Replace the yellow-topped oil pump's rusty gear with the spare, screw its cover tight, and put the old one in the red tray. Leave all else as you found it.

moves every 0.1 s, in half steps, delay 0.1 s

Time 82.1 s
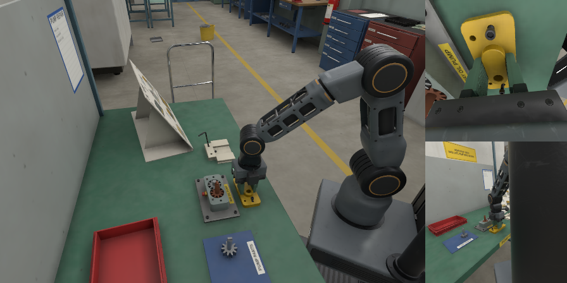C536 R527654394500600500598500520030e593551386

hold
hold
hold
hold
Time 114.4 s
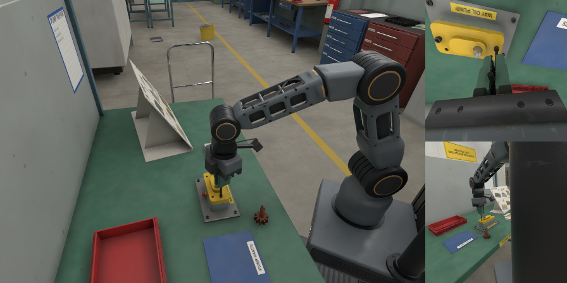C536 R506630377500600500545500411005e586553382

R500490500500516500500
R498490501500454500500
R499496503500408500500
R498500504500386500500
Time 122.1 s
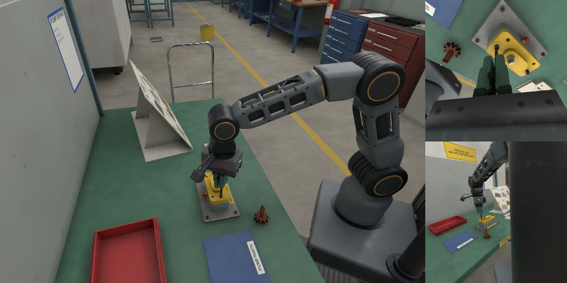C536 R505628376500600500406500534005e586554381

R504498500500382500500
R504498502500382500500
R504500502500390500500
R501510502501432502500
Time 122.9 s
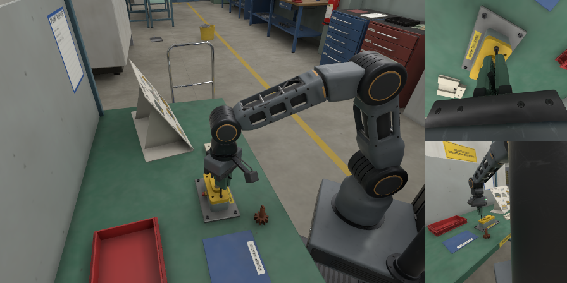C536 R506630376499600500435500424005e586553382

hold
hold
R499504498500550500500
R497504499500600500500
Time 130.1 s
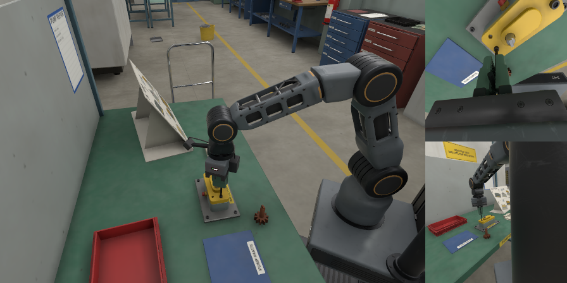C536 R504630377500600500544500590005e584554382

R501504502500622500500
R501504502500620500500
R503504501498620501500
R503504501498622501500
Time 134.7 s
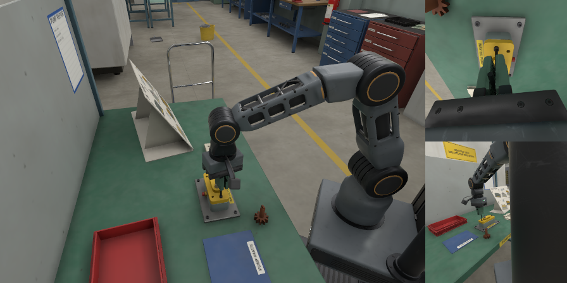C536 R505630376500600500404500471005e585554381

R496504500497622499500
R496504500499624498500
R497504502500620500500
R497504502498620501500
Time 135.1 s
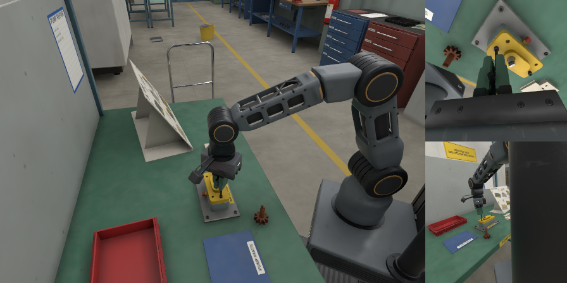C536 R504630376500600500418500558005e585554381

R498504504498622501500
R498504504500622500500
R499504503500622500500
R499504503498624501500
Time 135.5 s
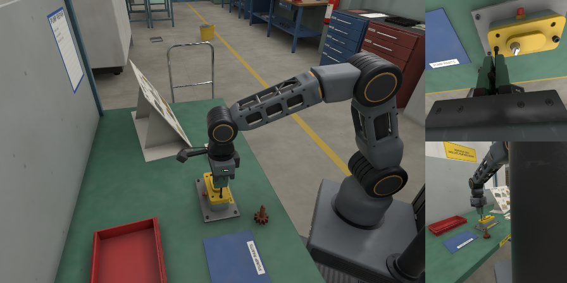C536 R504630376500600500493500600005e584554382

R499504503498624501500
R501504502500622500500
R501504502500624500500
R503504501498622501500
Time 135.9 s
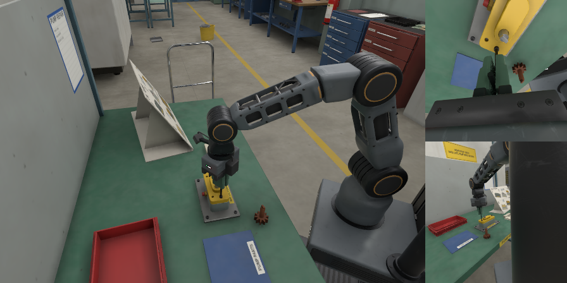C536 R504630377501600500574500567005e584554382

R503504501498620501500
R503504501500598500500
R502504499500576500500
R502504499500568500500
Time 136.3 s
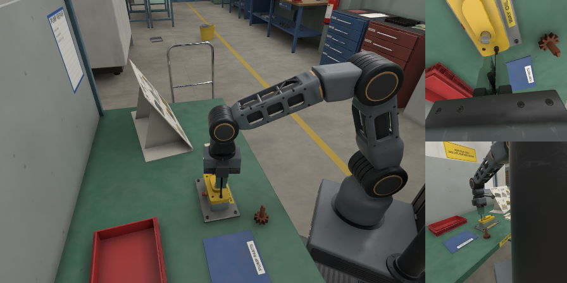C536 R505630377500600500600500492005e585554382

R502504499500566500500
R502504499500566500500
R502504499500562500500
R500504500501550502500
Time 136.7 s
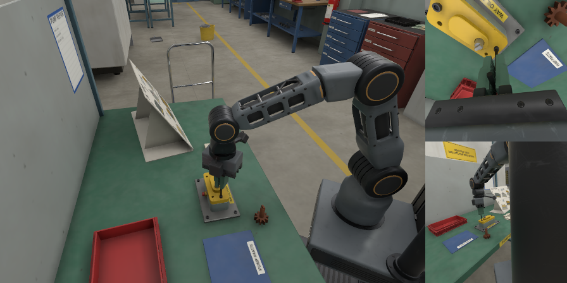C536 R505630377501600500586499449005e585554382

R500504500501536502500
R500504500501530502500
R500504500501528502500
R500504500500526500500
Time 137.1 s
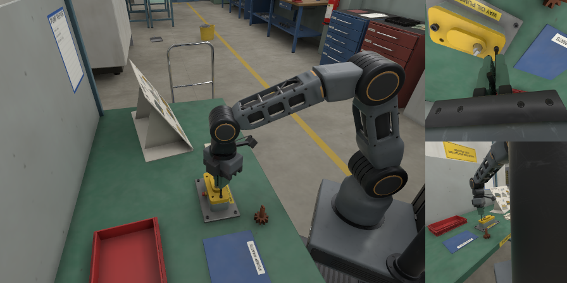C536 R506630377500600500570499428005e586554382

R500504500500526500500
R500500500500496500500
hold
hold
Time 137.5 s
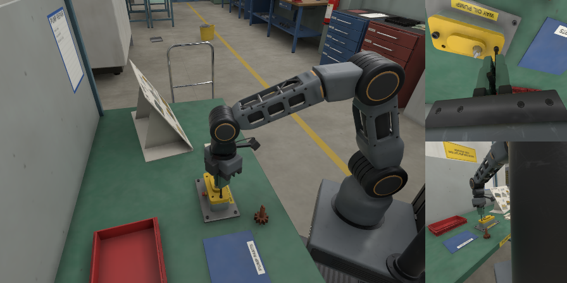C536 R506630377501600499564499424005e586554382

hold
hold
R500498500500494500500
R500492500500488500500
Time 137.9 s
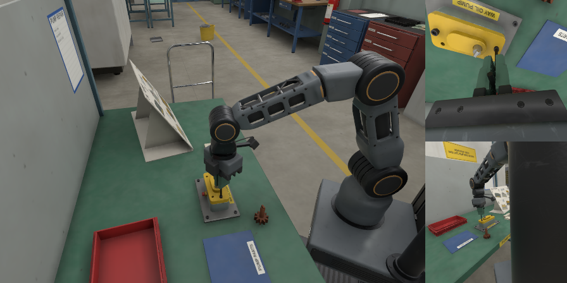C536 R506630377501600500566499425005e586554382

R500470500500472500500
R499446503500454500500
R497446507501430502500
R494462513500408500500
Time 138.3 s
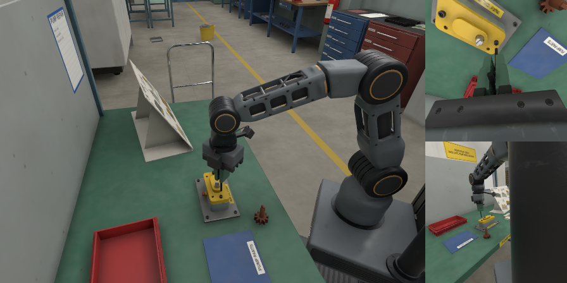C536 R505623377500600500584500445005e587553382

R493482519500394500500
R491494520500390500500
R493500519502388499500
R493500519502388499500
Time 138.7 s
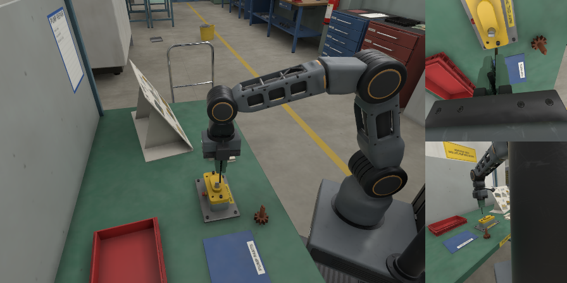C536 R504619381500600500598500521005e587553383

R493500519500388500500
R495498518500388500500
R494498516501388502500
R494498516501388502500
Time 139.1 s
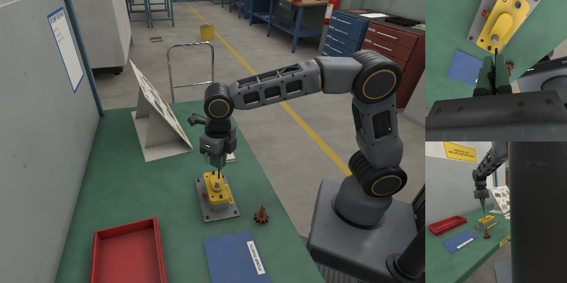C536 R503619385501600500550500587005e586554384

R496500517500388500500
R496500517502388499500
R496498517502388499500
R497498518502386499500
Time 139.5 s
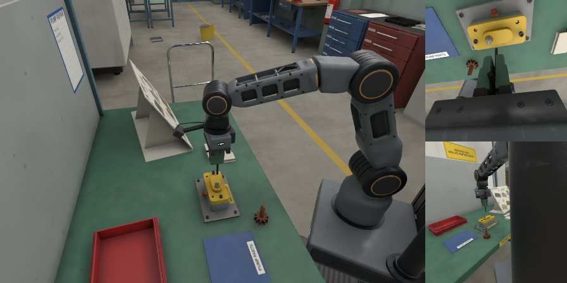C536 R501619388500600500469500595005e585554385

R499500517500388500500
R499500517500388500500
R497498518501388502500
R498498520501386502500
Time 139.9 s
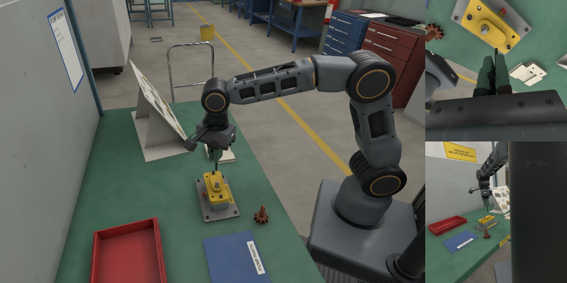C536 R501619392500600500409500540005e584554386

R501498521502388499500
R499500522502388499500
R498504520502386499500
R498508520500388500500
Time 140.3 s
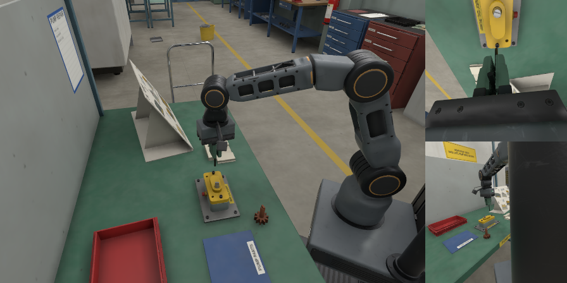C536 R501619397500600500409500459005e584554387

R498512520500398500500
R499516517500412500500
R499514513500436500500
R498510508500460500500
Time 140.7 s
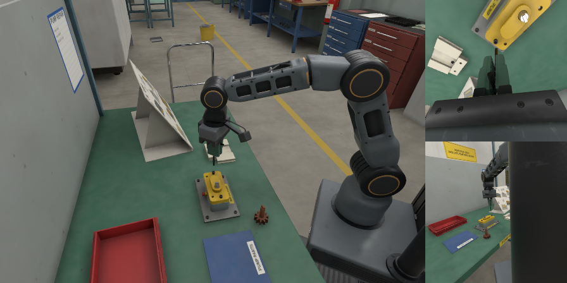C536 R501621400500600500457500410005e583555388

R500506504500480500500
R500502500500492500500
R500500500
hold
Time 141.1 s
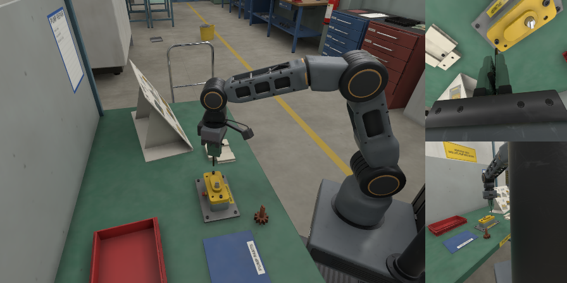C536 R501622401500600500470500405005e583555389

hold
hold
R500512500
R499524498
R500526500
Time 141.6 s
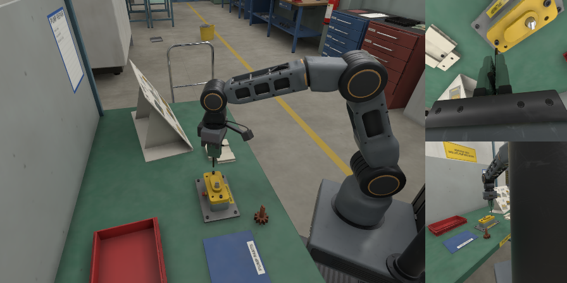C536 R501624401500600500470500405005e582555389

R500522500501500502500
R500520500
R500518500
R500510500
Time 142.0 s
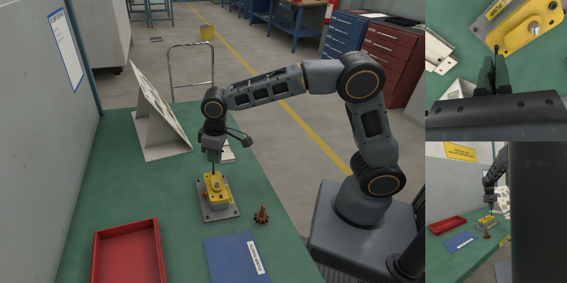C536 R501629401500600500470500405005e581556389

R500506500
hold
hold
R499504498500548500500
R497504499500594500500
